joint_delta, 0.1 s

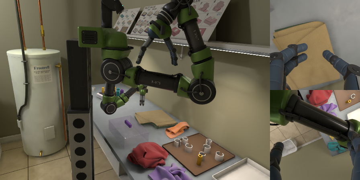R joints 29 79 128 20 115 -14, 233 -344 1480, 0 0 -100, 100 0 0, 126, tips 0 -75 146, 12 74 147, -12 74 147. L joints 22 -11 137 -32 -99 -138, 340 387 988, 0 0 -100, 22 97 0, 30, tips 0 24 145, 12 -23 146, -12 -23 146. Torso joints 674. Base. Camera 37 -1031 1590, 15 94 -32, 99 -15 5

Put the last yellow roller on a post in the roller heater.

L362496498475474553499t500501500i500501500m500499500 B500500500
